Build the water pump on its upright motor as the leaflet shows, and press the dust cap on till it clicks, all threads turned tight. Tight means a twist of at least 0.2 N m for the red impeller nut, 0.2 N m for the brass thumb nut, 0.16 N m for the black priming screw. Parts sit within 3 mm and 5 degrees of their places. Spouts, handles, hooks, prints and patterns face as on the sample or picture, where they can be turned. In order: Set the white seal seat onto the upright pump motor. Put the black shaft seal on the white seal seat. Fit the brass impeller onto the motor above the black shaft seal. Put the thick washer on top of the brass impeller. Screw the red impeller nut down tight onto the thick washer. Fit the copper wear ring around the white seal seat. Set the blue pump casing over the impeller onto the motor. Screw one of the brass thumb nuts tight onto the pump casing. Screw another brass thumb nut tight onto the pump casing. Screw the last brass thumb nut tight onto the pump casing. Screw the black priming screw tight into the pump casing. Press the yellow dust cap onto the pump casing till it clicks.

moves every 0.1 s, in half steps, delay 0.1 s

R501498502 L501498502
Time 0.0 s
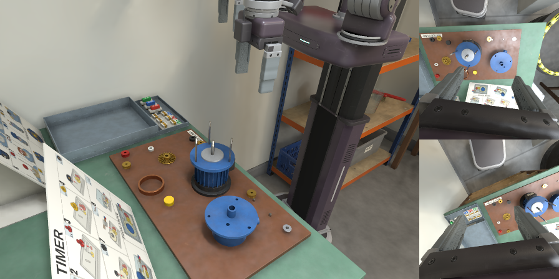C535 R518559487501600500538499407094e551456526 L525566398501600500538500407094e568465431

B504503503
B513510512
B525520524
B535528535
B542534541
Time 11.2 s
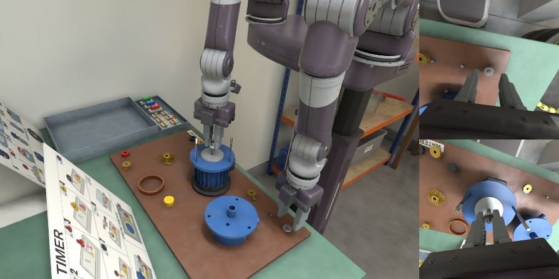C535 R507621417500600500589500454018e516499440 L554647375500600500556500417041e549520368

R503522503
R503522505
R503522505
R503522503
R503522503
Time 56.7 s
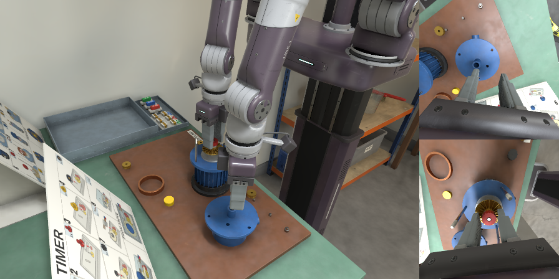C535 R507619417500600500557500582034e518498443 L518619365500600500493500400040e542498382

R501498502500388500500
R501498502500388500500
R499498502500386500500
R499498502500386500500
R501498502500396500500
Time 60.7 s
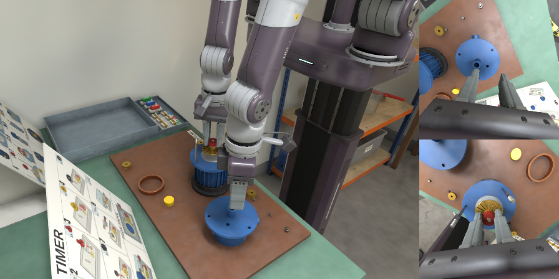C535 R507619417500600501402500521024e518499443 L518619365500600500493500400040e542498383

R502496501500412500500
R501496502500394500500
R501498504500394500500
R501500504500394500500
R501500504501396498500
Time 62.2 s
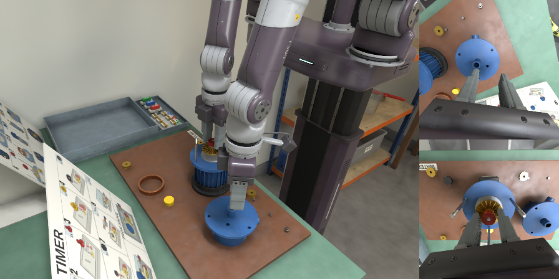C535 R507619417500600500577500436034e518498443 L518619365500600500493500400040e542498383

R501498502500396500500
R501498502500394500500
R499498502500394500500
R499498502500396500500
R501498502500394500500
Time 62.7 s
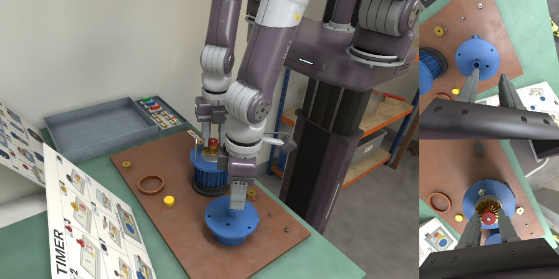C535 R507619417500600500596500528034e518498443 L519619365500600500493500400040e542498383

R501498502500394500500
R501498502500394500500
R501498502500394500500
R501500504500394500500
R501500504500396500500
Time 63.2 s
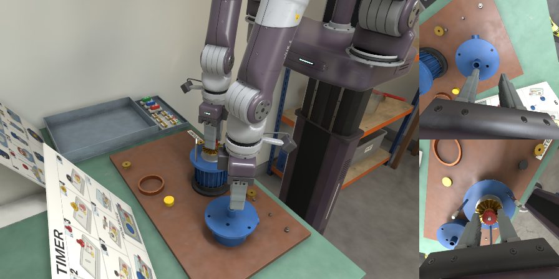C535 R507619416500600500530500595034e518498443 L519619365500600500493500400040e542498383

R501498502500394500500
R501498502500392500500
R499498502500394500500
R499498502500402500500
R501498502500438500500
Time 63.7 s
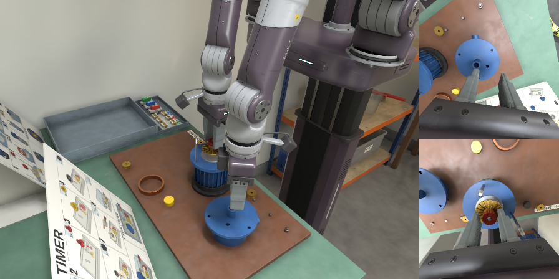C535 R507619417500600500438500579034e518498443 L519619365500600500493500400040e542498383

R501498502500484500466
R501498502498542499500
R499498502498590499500
R501498502500610500500
R501498502500612500500
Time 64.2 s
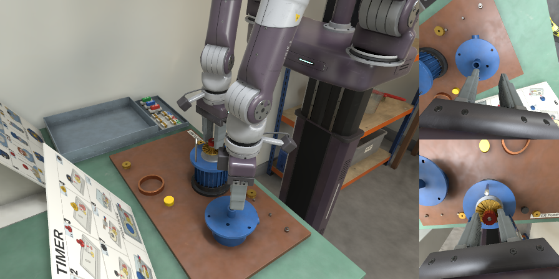C535 R507619417500600500442500582034e518498443 L519619365500600500493500400040e542498383

R501500502500612500500
R502500501499614502500
R502500501499614502500
R501500502500612500500
R501498502498612499500
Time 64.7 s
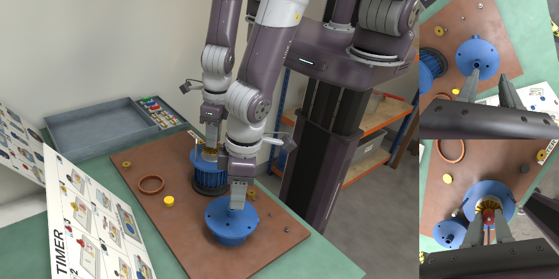C535 R507619417500600500542500591024e518498443 L518619365500600500493500400040e542498383

R501498502498612499500
R501498502500612500500
R501498502500614500500
R501498502499614502500
R501498502499614502500
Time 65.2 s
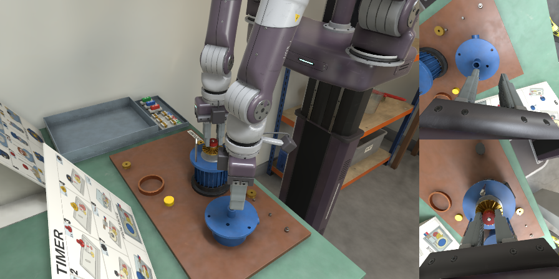C535 R507619417500600500600500510024e518498443 L518619365500600500493500400040e542498383

R501498502500614500500
R501498502500612500500
R501498502499612502500
R501498502500500500500
hold
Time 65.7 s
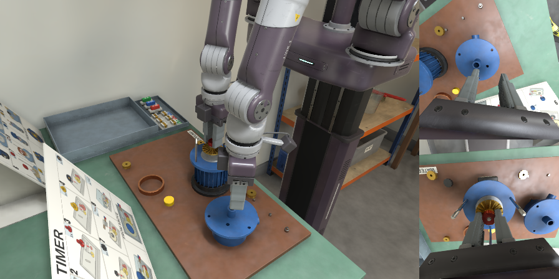C535 R507619417500600501559501419024e518498443 L518619365500600500493500400040e542498383

hold
hold
hold
R499498502500502500500
R499498502500522500500
R499498502500546500500
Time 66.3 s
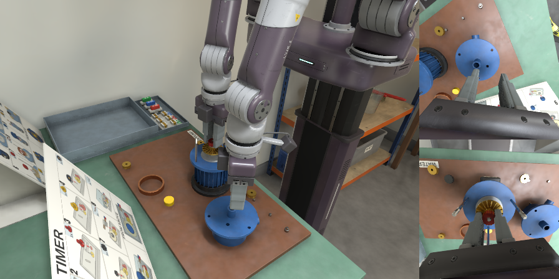C535 R507619417500600501572500431024e518498443 L519619365500600500493500400040e542498383

R501498502499556502500
R501498502499554502500
R501498502500536500500
R501498502500516500500
hold
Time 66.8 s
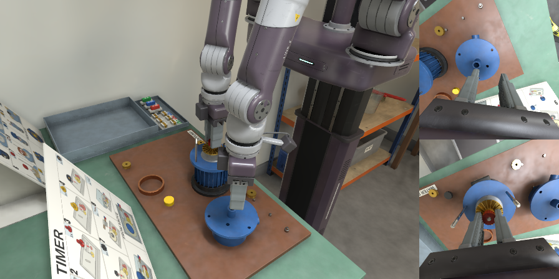C535 R507619417500600501541500409025e518498443 L518619365500600500493500400040e542498383

hold
R501498502500500500510 L499504518
R501496502 L498512535
R501482502 L499530541
R496466501 L499544539
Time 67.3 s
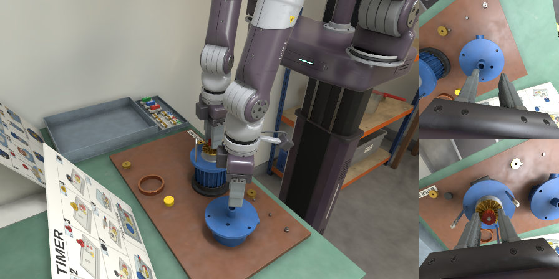C535 R507618417500600501541501409035e518498443 L518621369500600500493500400040e541498384

R480448498 L499542525
R459436497500498500500 L501532511
R431444493500488500500 L499516502
R407462492500474500540
R395490490500456500540
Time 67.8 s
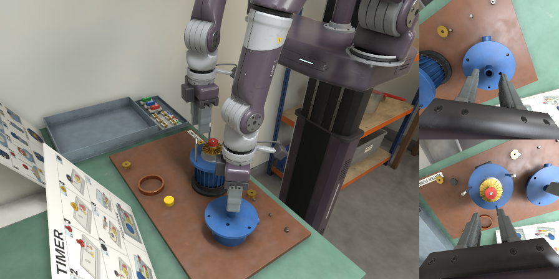C535 R496605415500600500546500411035e515490448 L518630373501600500493500400040e537506385

R395514490500442500540
R403542491502436501528
R417564493501436502500
R435584494499436502500
R451596496498436501500
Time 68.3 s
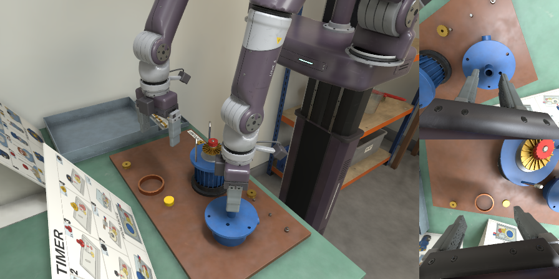C535 R470614412501600501585500448093e500503448 L518630373500600500493500400040e537506385

R469606499498436501500
R483606501499438502500
R493598502499448502500 L501498502
R498580501498462501500
R501554502498480501500
